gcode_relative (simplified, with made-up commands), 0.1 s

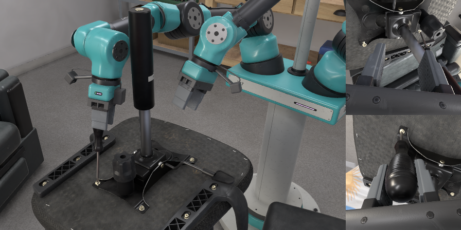R 890 -113 968, 26 4 -97, -82 -52 -24, 33. L 720 16 1000, 47 -13 -87, 88 8 47, 49. Camera 1319 519 1450, -63 -57 -53, -67 74 0

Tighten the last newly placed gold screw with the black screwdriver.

T1 G91 G1 X0.1 Y0.0 Z0.5 A-2.5 B-0.3 C9.4 S0.0
